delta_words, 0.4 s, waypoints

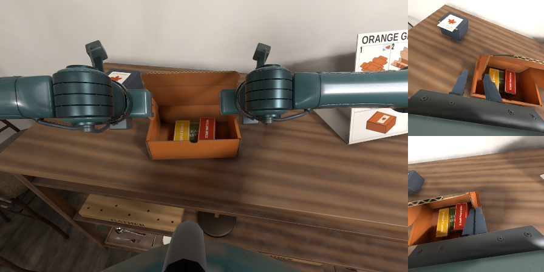R 83 294 397, -3 66 75, 100 -2 6, 2. L -155 277 367, -4 65 76, 100 1 4, 36. Base. Head -4 45. Camera 443, 0 71 71, 100 0 0

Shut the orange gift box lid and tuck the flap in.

R right 0 tipaway 0 close 2 L left 66 up 19 away 53 tipnear 5 B500500500
